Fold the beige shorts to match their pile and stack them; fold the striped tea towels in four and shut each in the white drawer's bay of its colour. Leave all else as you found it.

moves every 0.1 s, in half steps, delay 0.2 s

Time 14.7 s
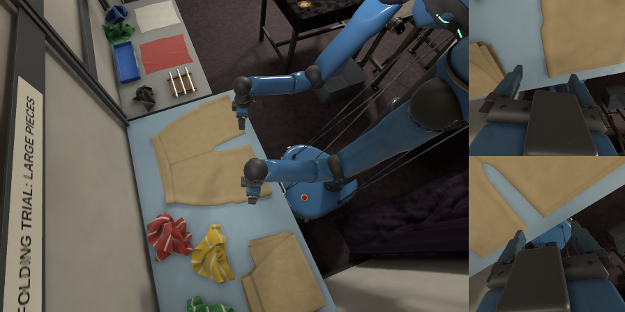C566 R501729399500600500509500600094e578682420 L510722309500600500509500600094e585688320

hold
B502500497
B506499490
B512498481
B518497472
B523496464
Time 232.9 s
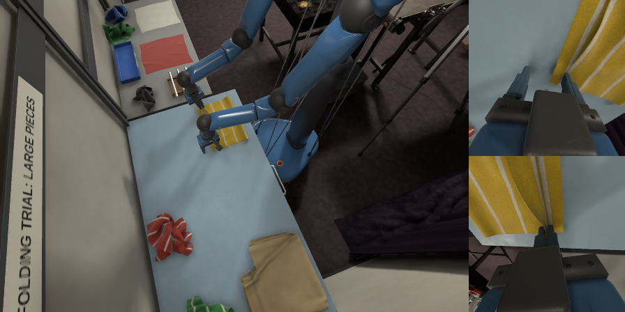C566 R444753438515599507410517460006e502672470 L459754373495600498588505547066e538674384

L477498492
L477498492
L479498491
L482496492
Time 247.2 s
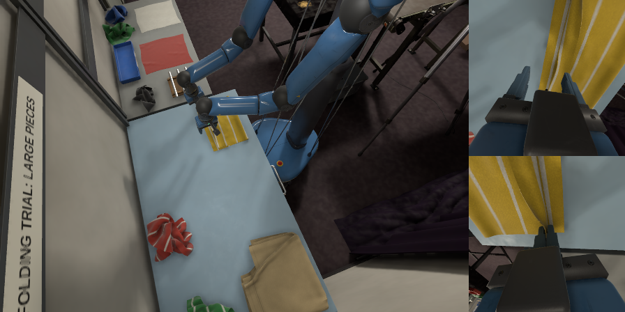C566 R444753438515599507410517460006e502672470 L457742396489598515591504541066e543676389

L512504543508502502500
L511506537
L508508532505502502500
L505516527
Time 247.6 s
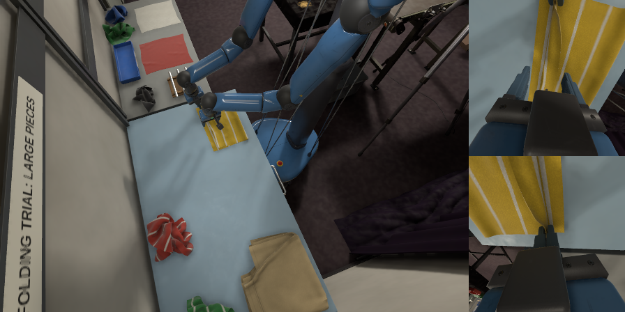C566 R444753438515599507410517460006e502672470 L460742407487597522592504539066e547677391

L504526520
L503538514
L499544507
L484534500
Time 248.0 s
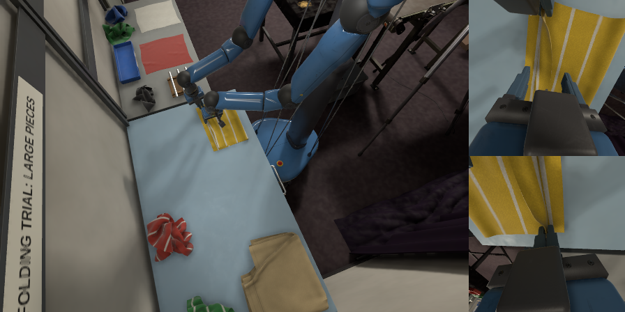C566 R444753438515599507410517460006e502672470 L461746413486596524592504538066e548678392

L467518490
L459508483
L458502482
L471498479497498499500
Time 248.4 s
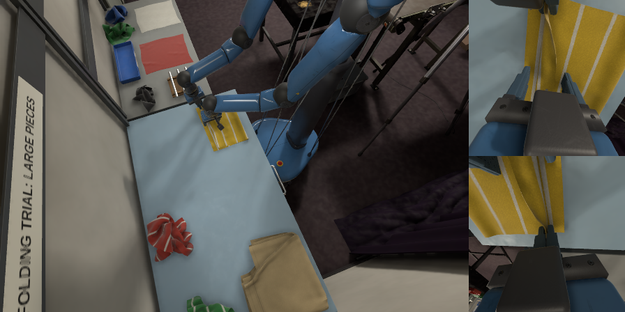C566 R444753438515599507410517460006e502672470 L457754412486596524592504538066e540674392

L488498477495496498500
L497500477492494498500
L498500476489490497500
L498500476486488496500
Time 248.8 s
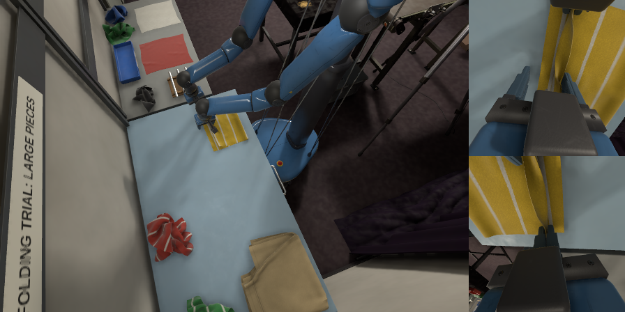C566 R444753438516599507410517460006e502672470 L451754408487597522592504539066e535672392

L498500476485488494500
L499500478485486494500
L500500479488486495500
L500500479489486497500
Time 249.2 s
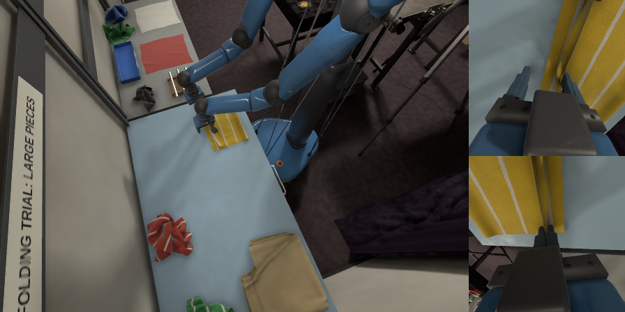C566 R444753438515599507410517460006e502672470 L451754403489599512588504546066e533671392

L502500478489484497500
L506500481492484498500
L506498481495486498500
L506498481495486498500
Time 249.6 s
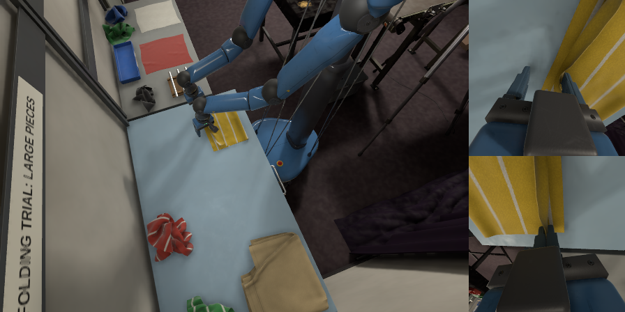C566 R444753438515599507410517460006e502672470 L451754398491600502583506556066e532670392

L507500483495484498500
L508500485496484500500
L509500484496486500500
L510500485495488498500
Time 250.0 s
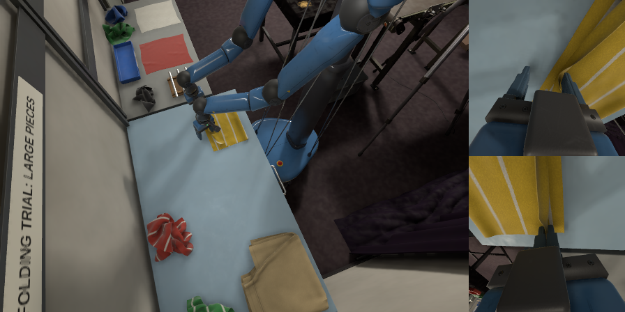C566 R444753438515599507410517460006e502672470 L452754394493600497576508565066e533671392

L508498489496490500500
L505498493497492499500
L504500495497494499500
hold
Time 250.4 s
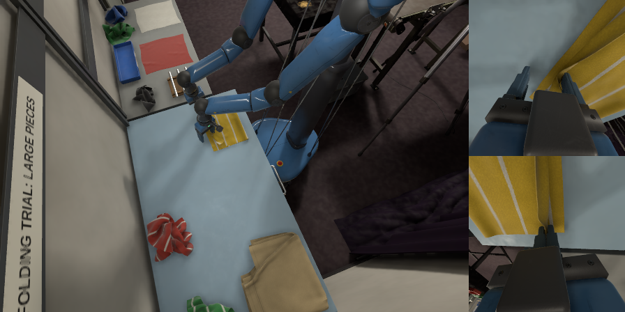C566 R444753438516599507410517460006e502672470 L454754391493600493569510572066e535672392

hold
hold
hold
hold
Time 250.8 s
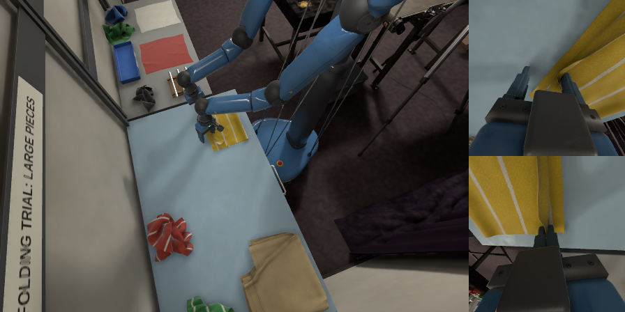C566 R444753438515599507410517460006e502672470 L455754390494599492567510574066e535672392

hold
hold
hold
hold
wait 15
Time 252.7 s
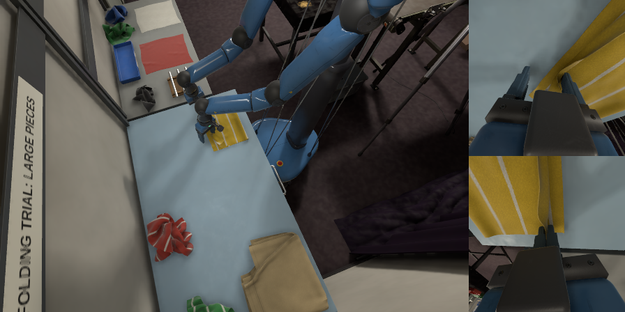C566 R444753438516599507410517460006e502672470 L455754390494599492567510573066e535672392

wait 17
L501500497
L502500492
L506500485
L506500481
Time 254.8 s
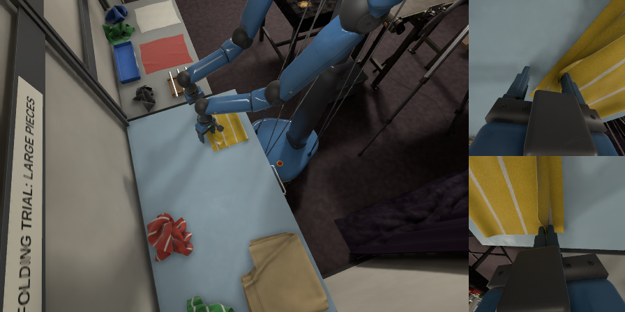C566 R444753438515599507410517460006e502672470 L455754390494599492567510573066e535672391

L506500478
L506498478
L507500480
L506500478
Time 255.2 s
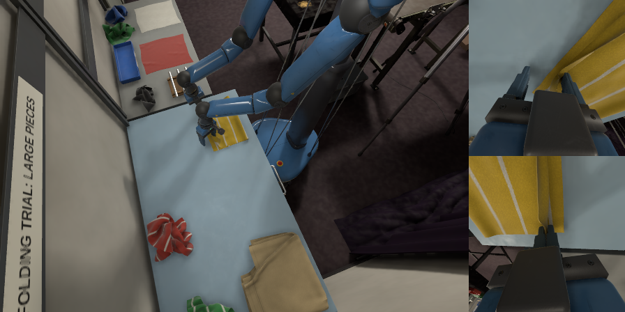C566 R444753438515599507410517460006e502672470 L456754386494599492567510574066e536673390

L508498477502498499500
L508498477
L508500477
L508500477
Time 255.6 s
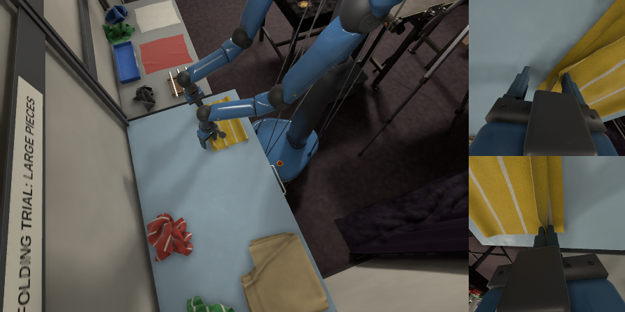C566 R444753438515599507410517460006e502672470 L458754380494600493567509574066e538674388

L506500478
L503500480
L498500480498504501500
L497498481496508502500
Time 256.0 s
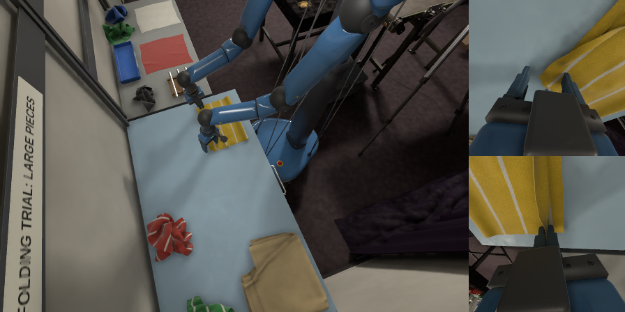C566 R444753438516599507410517460006e502672470 L459754376494600493566509574066e540674386

L495498482496508502500
L495498482496508500500
L493498483497506499500
L490498485498504501500
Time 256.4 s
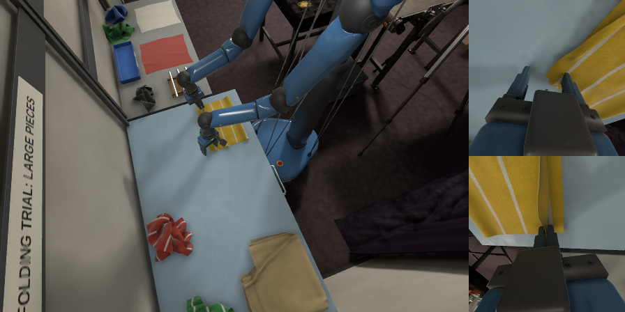C566 R444753438515599507410517460006e502672470 L459754372493599491570511570066e540674386

L486498487
L487498489500500500500
L488498491
L493498495
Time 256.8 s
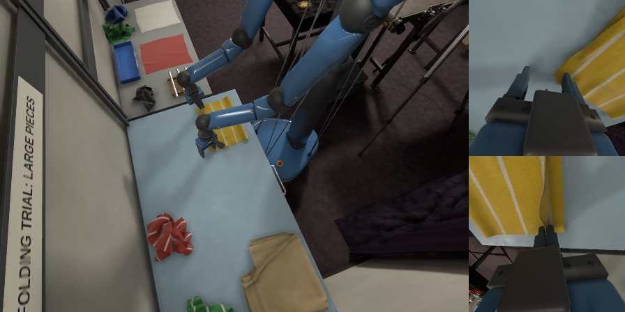C566 R444753438515599507410517460006e502672470 L456754369492599490572513568066e537673384

hold
hold
L500500500
hold
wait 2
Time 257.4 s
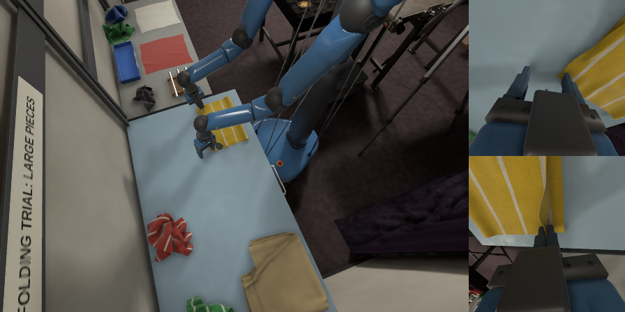C566 R444753438515599507410517460006e502672470 L455754368493599490572512568066e535672384

hold
hold
R500498500500500500510
R500500500500500500507
R500500500
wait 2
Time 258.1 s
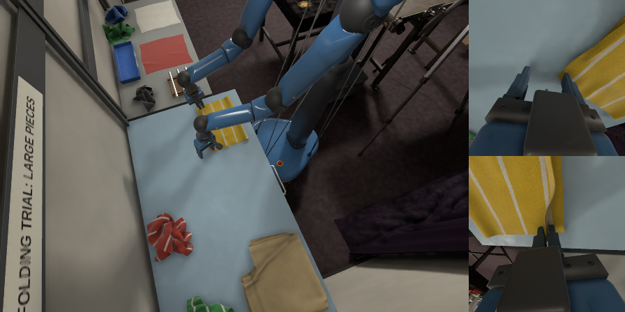C566 R444753438516599507410517460016e502672470 L455754368493599490572512568066e535672384

hold
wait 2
R500500500498500501505 L500498500
R502500499499500503510 L500496500
R503500501498500505500 L500494500
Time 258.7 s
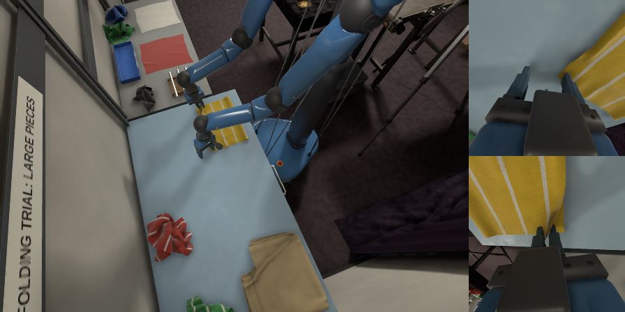C566 R444753438515599507410517460013e502672470 L455754368493599490572512568066e535672384

R503502501497500506515 L502492499
R502502499495500507500 L502490499
R499500498495500507505 L500490500
R500502500496500509500 L500492500
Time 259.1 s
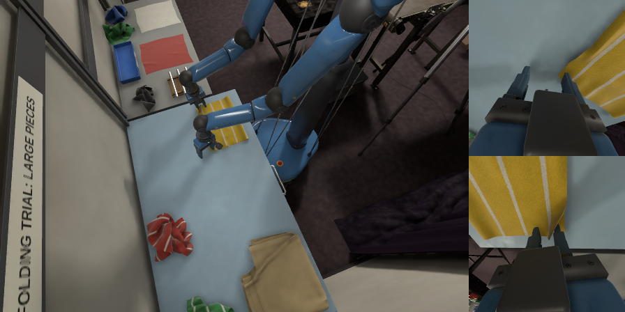C566 R444753438511599504409512459028e506674472 L455752367493599490572512568066e535672384

R500502500496500509505 L500492500
R499502498496498509500 L499490498
R498502496497496511505 L501490497
R500502496497496511500 L501492497
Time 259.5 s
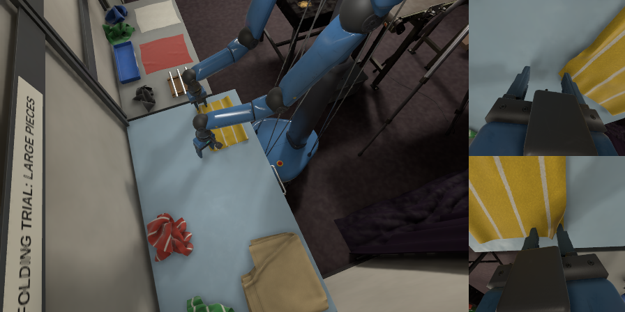C566 R444754438504600501409504459038e510676474 L454750367493599490572512568066e536672384

R500502496496496509500 L502492499
R496502497496496509500 L500488500
R496502497498496508500 L499488498
R494502494498498505500 L501488497
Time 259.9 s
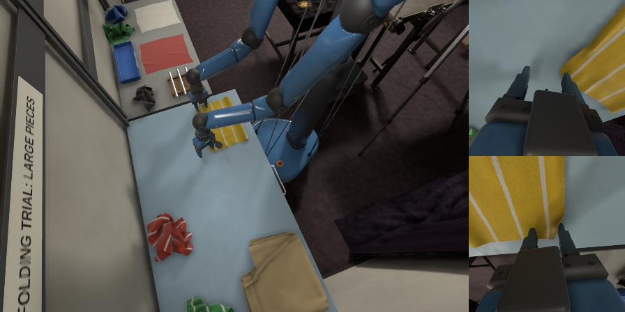C566 R444754437497600499410497456043e513677476 L455749367493599490572512568066e536672384

R493500490499498503500 L500486496
R489498488499498503500 L502484495
R482498484 L501482493
R477500483 L501480490
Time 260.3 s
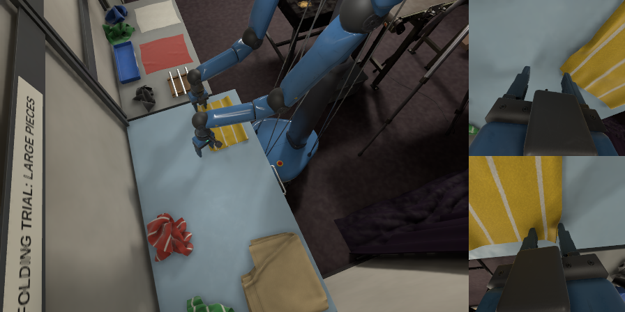C566 R442755435493600497411493454043e513677475 L455745366493599490572512568066e537673384

R477500483 L503480489
R477500483 L503480489
R477498483501502497500 L505480488
R478498485 L505482488
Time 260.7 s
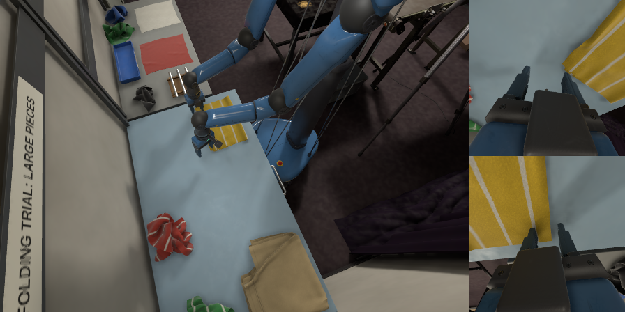C566 R438755432493600497411493454043e509675473 L455741364492599490572512568066e538673383

R478498485500500500500 L504482486
R482498487 L506484485
R484496488499500503500 L506484485
R489494488 L507484487
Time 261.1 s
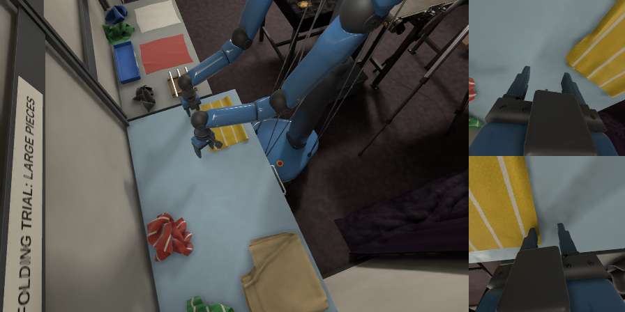C566 R433755428494600498411494455043e502671468 L456737361492599490572512568066e539674382

R490490490499500503500 L507484487
R491484491498500505500 L507486487
R491478491498500505500 L506486485
R493474492497500504500 L508486485
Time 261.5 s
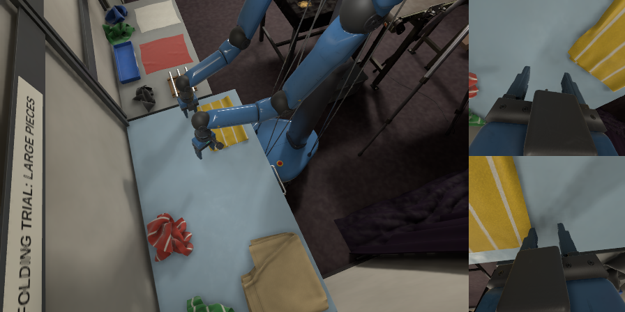C566 R430753426492600497411492455043e500669466 L458734358493599490572512568066e540674381

R494470494497500504500 L508486485
R498472496500500504500 L507488487
R498474496500500504500 L506492490
R498480496 L505494493
